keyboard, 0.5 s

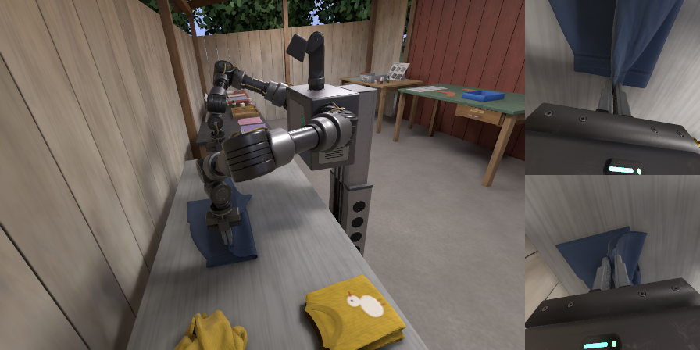R -239 475 1109, 1 100 0, 99 -1 15, 9. L -175 587 671, 1 100 0, 99 -1 15, 5. Base. Camera 680, -4 45 89, 100 9 0

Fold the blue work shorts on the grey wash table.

R> x4 L> x5 B -1 0 0.0
